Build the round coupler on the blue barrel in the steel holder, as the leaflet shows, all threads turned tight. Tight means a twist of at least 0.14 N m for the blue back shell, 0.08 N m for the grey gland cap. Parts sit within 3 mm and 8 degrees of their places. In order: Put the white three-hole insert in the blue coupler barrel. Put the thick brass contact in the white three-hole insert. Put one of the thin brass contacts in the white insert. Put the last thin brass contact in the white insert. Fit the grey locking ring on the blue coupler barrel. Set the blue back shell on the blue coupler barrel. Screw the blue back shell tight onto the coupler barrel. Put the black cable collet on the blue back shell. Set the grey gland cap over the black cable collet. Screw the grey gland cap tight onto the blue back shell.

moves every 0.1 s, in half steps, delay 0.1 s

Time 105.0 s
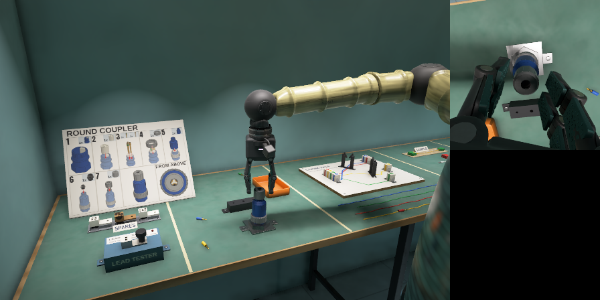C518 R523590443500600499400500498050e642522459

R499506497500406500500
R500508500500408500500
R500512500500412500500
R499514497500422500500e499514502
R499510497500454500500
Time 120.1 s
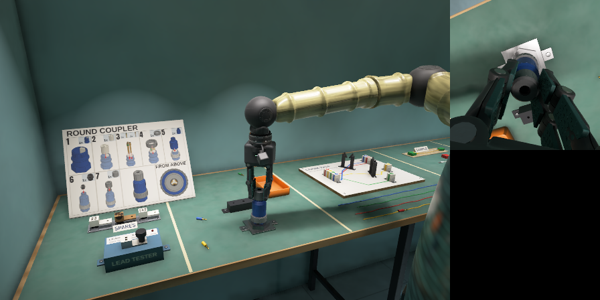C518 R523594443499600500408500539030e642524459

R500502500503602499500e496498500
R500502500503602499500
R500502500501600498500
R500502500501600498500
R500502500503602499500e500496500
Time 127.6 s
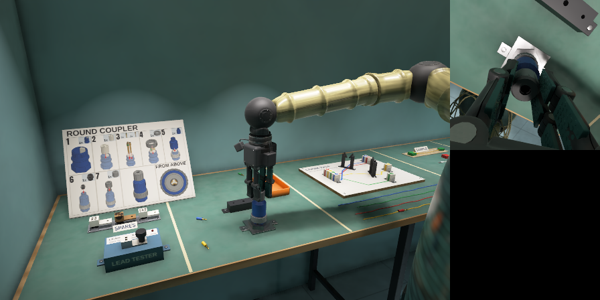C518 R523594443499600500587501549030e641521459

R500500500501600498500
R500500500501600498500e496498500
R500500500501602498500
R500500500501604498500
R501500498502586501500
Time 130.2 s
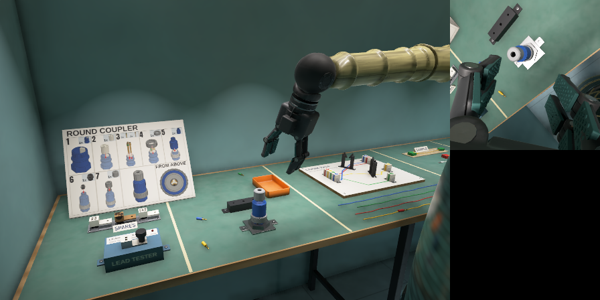C518 R536563428476593528569537438070e663509451

R501496496502500501500
hold
hold
hold
hold
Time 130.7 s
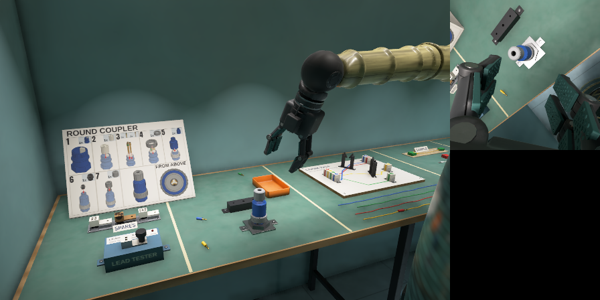C518 R537562427475592530569539439070e665508450

hold
hold
hold
hold
hold
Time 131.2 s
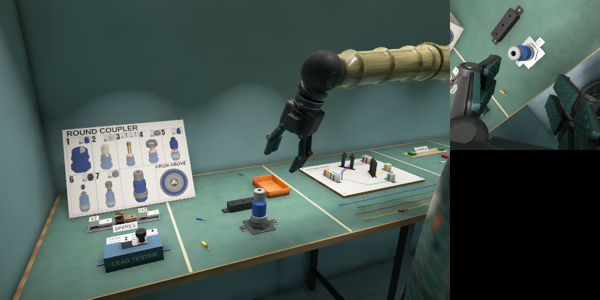C518 R537562427475592530569539439070e665508450

hold
hold
hold
hold
hold
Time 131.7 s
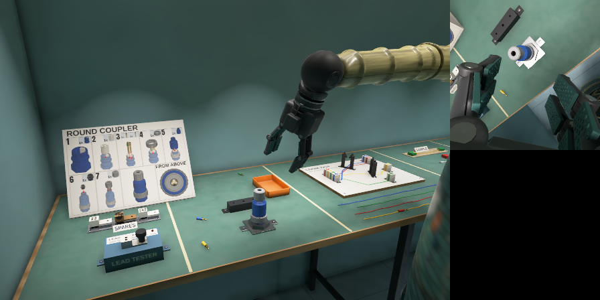C518 R537562427475592530569539439070e665508450

done
